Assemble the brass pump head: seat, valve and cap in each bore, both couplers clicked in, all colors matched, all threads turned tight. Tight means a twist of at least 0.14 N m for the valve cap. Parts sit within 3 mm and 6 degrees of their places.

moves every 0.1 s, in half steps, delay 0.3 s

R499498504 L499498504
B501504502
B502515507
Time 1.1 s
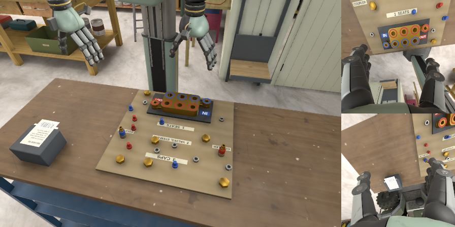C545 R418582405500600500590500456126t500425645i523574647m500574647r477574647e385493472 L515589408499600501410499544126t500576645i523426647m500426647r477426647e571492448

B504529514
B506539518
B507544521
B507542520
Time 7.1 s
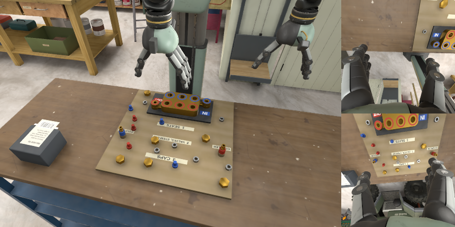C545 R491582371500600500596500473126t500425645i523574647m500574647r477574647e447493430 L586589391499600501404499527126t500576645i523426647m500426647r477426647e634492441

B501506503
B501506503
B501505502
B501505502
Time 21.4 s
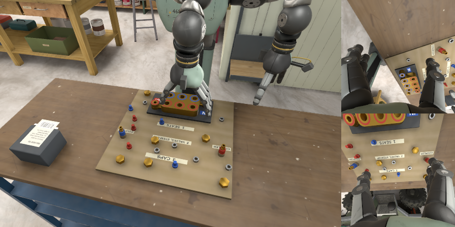C545 R508604365500600500597500477126t500425645i523574647m500574647r477574647e461515423 L578609388500600500438500421126t500576645i523413640m500426647r477413640e641523423

hold
hold
Ri500503499r500503499 Li500499499r500499499
Ri500511495r500511495
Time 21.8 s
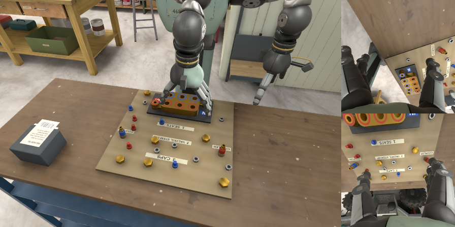C545 R508604365500600500597500477126t500425645i523574647m500574647r477574647e461515423 L578609387500600500438500421126t500576645i523398630m500426647r477398630e640523423

Ri500517491r500517491
Ri500521487r500521487
Ri500517489r500517489
Ri500512492r500512492
Ri500508494r500508494
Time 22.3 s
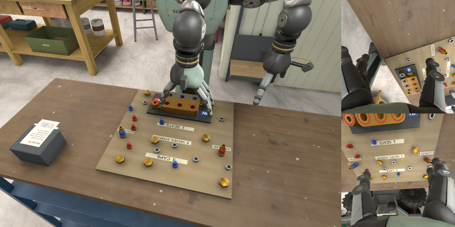C545 R508604365500600500597500477126t500425645i523586641m500574647r477586641e461515423 L578609388500600500438500421126t500576645i523398629m500426647r477398629e640523423

hold
hold
R489500514500492500500t500502500m500499500 Lt500499500m500501500
R472504532500478500500t500511504i500499501m500483505r500499501 Lt500490504i500502502m500517505r500502502
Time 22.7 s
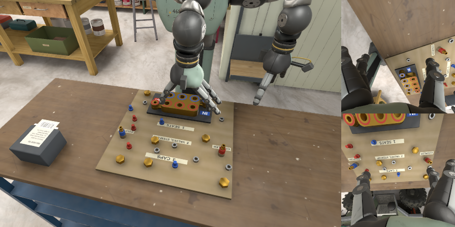C545 R508604365500600500597500477126t500424645i523602630m500574647r477602630e461515423 L578609388500600500438500421126t500576645i523398629m500426647r477398629e640523423

R451508550500462500500t500501500i500500499m500499500r500500499 Lt500499500i500499500m500502500r500499500
R434510568500448500500t500503499m500498499 Lt500497499m500502499
R431510574500444498500t500501498m500502497r500501499 Lt500499498m500498497
R434510570502446500500 Lt500498499m500501499
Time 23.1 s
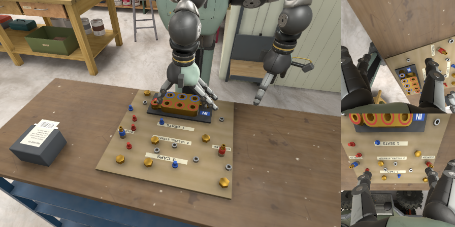C545 R502606371500600500600500493118t500430647i523602630m500565649r477602630e453512425 L578609387500600500438500421119t500571647i523398630m500435649r477398630e640523423

R448510557502456500500t500503499m500497499 Lt500497499m500503499
R463508542500468500500t500504500m500496500 Lt500496500m500504500
R478502525500482500500t500509502i500503497m500486503r500501499 Lt500496500
R490500510t500526503i500501499m500460501r500499501 Lt500490502i500501501m500516502r500501501
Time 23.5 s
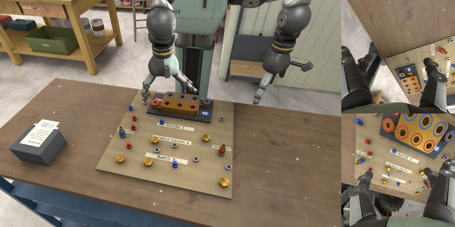C545 R488608385500600500595500532118t500431645i523598633m500566647r477600631e436508432 L578608388500600500438500421118t500569645i523398630m500433647r477398630e641523423

R497500505502498500500t500501499i500505496m500501499r500502498 Lt500476503i500503503m500538501r500503503
Rt500508501i500504497m500490500r500501499 Lt500500499i500499499m500498499r500499499
R498498502t500489497i500507494m500522497r500503497 Lt500505498m500487498
Ri500503497r500503497
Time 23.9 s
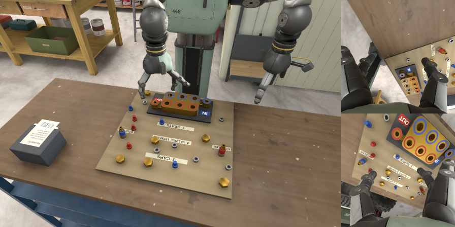C545 R486609388500600500592500540078t500446647i523597634m500542649r477600632e432508433 L578609387500600500438500421092t500560647i523399631m500450649r477399631e641523423

Rt500493498
Rm500506499r500504496
hold
Rr500503498
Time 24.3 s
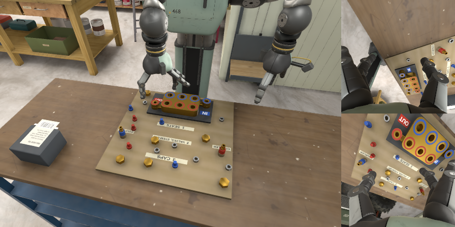C545 R486609388500600500592499540107t500437645i523602630m500561647r477600632e433508433 L578609388500600500438500421109t500564645i523397629m500438647r477397629e641523423

hold
R497498505r500503497
hold
Rr500501499
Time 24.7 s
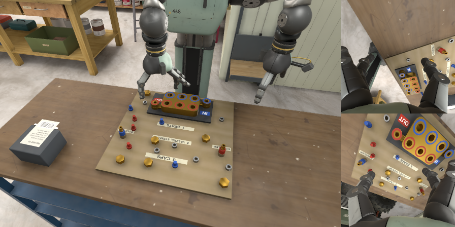C545 R486609388500600500592499540110t500436645i523602629m500563647r477601631e433508433 L578609388500600500438500421109t500564645i523397629m500437647r477397629e641523423

hold
R498498502
R498500500t500502500m500498500 L498500500t500496500m500502500
R501504496498496500500t500506500m500495500 L490504492500502500500t500493500m500506500
R504510491500492500500t500509500m500491500 L484508481500504500500t500490500m500509500
R504512487500492500500t500511500m500489500 L481510473500506498500t500490500m500511500
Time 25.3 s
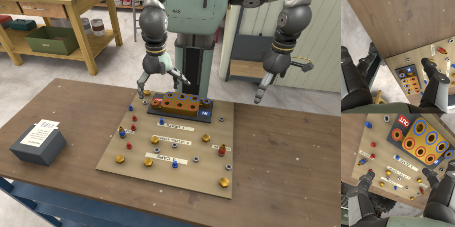C545 R486609388500600500592499540111t500435645i523602629m500563647r477603629e432508433 L578609387500600500438500421109t500564645i523397629m500437647r477397629e640523423

R505514485500492500500t500509500m500489500 L477514468500508498500t500492500m500511500
R506516480500488500500t500507500m500489500 L472516463500510500500t500494500m500511499
R510520478500486498500t500505500m500488495 L470518459500510500500t500495500m500512494
R512522475500484498500t500506500m500488491 L469520455500510500500t500494500m500512490
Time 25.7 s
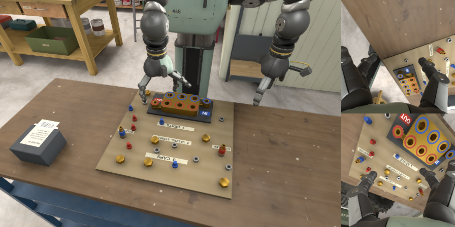C545 R487611386500600500590500544092t500444645i523602629m500554647r477603629e435509431 L575611382500600500436501424090t500555645i523397629m500447647r477397629e635522418

R509524474500484500500t500507499m500488487 L467522455500510500500t500492498m500511487
R511524473500484500500t500509496m500490488 L467522455498512500500t500491494m500510489
R512524475500484498500t500509493m500490492 L469520455498512500500t500491492m500510493e449498467
R511524473498484498500t500509490m500490496 L469520455500510500500t500491489m500510497
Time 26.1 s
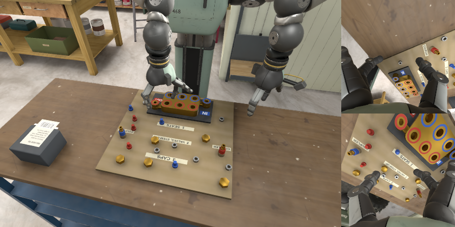C545 R489616380501600501584499554071t500450645i523602629m500538641r477603629e440513427 L568616373501600501430501429069t500549645i523397629m500463639r477397629e626522410

R511524473498482500500t500509488m500491499 L467520455500510498500t500491488m500506499
R511526473500482500500t500509490m500495500 L467522454498510500500t500491491m500505500
R511526473500484500500t500509493m500497500 L469524453498510500500t500492495m500503500
R513526471500484498500t500507497 L469524455500512500500t500493499
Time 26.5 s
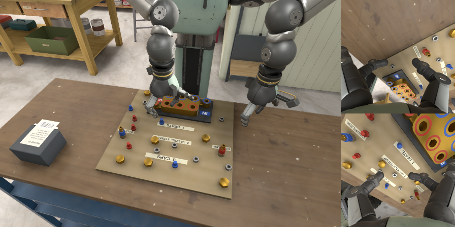C545 R492622373501600501577499564047t500461637i523602629m500526631r477603629e446517424 L562621362501600502424502435045t500537636i523397629m500474631r477397629e615522403

R511526471500482498500t500506500 L469524457500512498500t500494500e449532469
R511528473500484500500t500506501 L469526457498510498500t500494501
R512526475498486500500t500505500m500497499r500499501e528536484 L471528457498510500500t500494499i500501501m500504498r500501501
R510524480498486498500t500509497i500496503m500489495r500496504e519546482 L472526459500510500500t500499500i500501500m500501500r500501500
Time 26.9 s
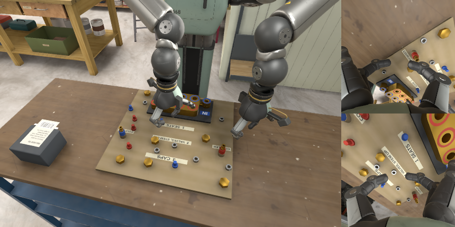C545 R495628367501600502568498574033t500471628i523602629m500522631r477603629e453522420 L555626351501600502419502442033t500528628i523397629m500478631r477397629e604526396

R506524480500486498500t500502500i500501500m500499500r500500501e520542486 L472526463500508500500m500503499
R507524482500488500500t500503499i500499501m500495498r500499501e526538489 L474526468498508500500t500495498i500503502m500509496r500503502
R507520484500490500500t500498501i500502498m500506502r500501499e524536489 L481526475498506498500t500500501i500498499m500499501r500498499e459536486
R505518493r500502498e515534491 L488524482498504498500i500499500r500499500e469538488
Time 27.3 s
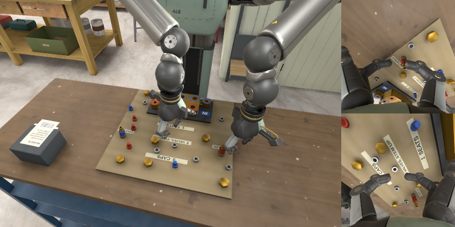C545 R497634361501600502559498581021t500478628i523601631m500517628r477601630e458530417 L548633342502600502415502448026t500523628i523399630m500480630r477399630e592532392

R502516498498498500500t500498501m500505502e507526495 L492522489500504500500i500498499r500498499e476532490
R500514500498498500500 L493518493t500501500m500497501
R500510500 L496516499
R498506502500498500500 L498508500
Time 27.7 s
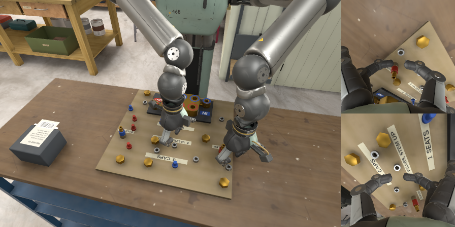C545 R498639358501600502554497584025t500477629i523602629m500520630r477601631e461536416 L545639336502600501412503452025t500523629i523397629m500481630r477397629e587538389

hold
hold
hold
hold
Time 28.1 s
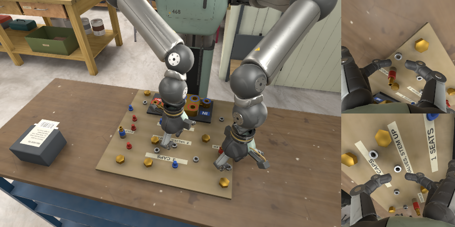C545 R499641357501600502553498585027t500477629i523602629m500521630r477601631e461537416 L544642335502600501412502453027t500523629i523398629m500479631r477398629e585540389

R501516504e505528495 L500516508
R501534504e505544493 L498532511
R501540504 L498536509
R500532502 L499528504
R501520504 L499520506
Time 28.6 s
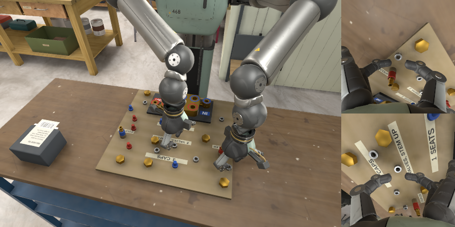C545 R499643357501600502553498585027t500477629i523602629m500521630r477601631e461542415 L544644336502600502412502453027t500523629i523398629m500479631r477398629e586542388

R499512504 L499512504
hold
hold
hold
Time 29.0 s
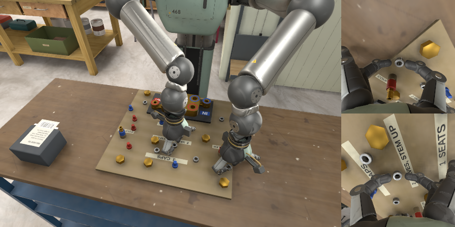C545 R499650357501600502553498585027t500477629i523602629m500521630r477601631e462545414 L544650336502600502412502453027t500523629i523398629m500479631r477398629e585545388

Lt500500501
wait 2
R499492504t500499501 Lm500499500
R499486504 Lt500501501
R498488502
hold
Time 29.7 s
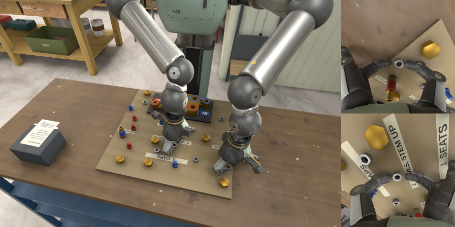C545 R499650357501600502553498585027t500477628i523602629m500521630r477601631e462545415 L544651336502600501412502453026t500523629i523398629m500479631r477398629e585545388

hold
Rt500503500m500498500r500502498
Rt500506500m500495500
hold
Rm500495500 Lt500502502
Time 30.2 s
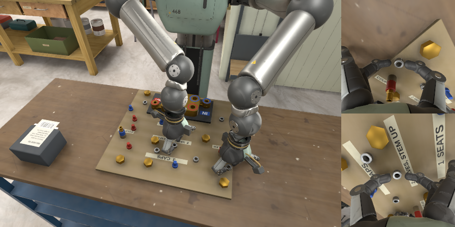C545 R499648357501600502553498585027t500477629i523602629m500521631r477601631e462544415 L544651336502600501412502453027t500523628i523398629m500478630r477398629e585545388

Rt500503500m500495500
Rt500503500m500495500
Rt500500499m500499500
Ri500499501m500498498r500501499
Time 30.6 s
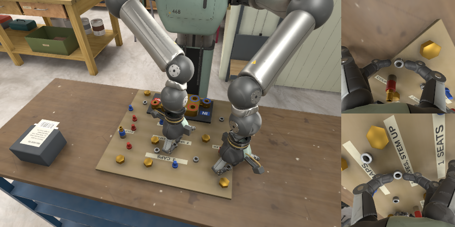C545 R499648357501600502553498585017t500482630i523602629m500516631r477600631e462544415 L544651336502600501412502453027t500523629i523398629m500478630r477398629e585545388

Ri500498502r500499500
Rt500502499i500497503m500497499r500498501
Ri500496503r500499501
Ri500495504
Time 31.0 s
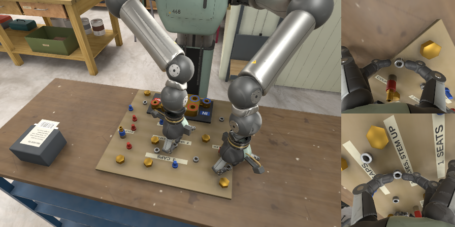C545 R499648357501600502553498585015t500481629i523602629m500514630r477599632e462544415 L544651336502600501412502453027t500523629i523398629m500478630r477398629e585545388

Ri500495504r500502498
Rr500501499
Ri500497503
Ri500497502r500498502
